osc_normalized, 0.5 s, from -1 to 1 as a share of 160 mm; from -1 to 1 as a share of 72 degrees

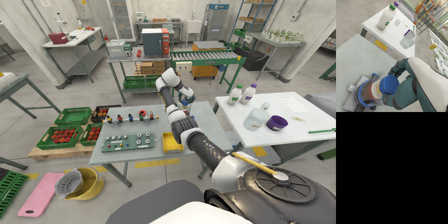R 559 -360 187, 0 0 -100, -33 -94 0, 43, tips 16 17 124, 24 75 125, 6 75 125, -10 40 66, -22 39 59. Base. Head -22 46. Camera 67 -34 685, 64 -26 -72, -38 -93 0

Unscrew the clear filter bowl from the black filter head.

[-0.001, -0.003, -0.001, 0.006, -0.004, 0.536, 0.47, 0.011, 0.124, -0.034, -0.009, -0.072, -0.013, 0.000, -0.067, -0.017, 0.001, -0.001, -0.025, 0.002, 0.000, -0.027, 0.000, 0.000, 0.000, 0.000, 0.000]
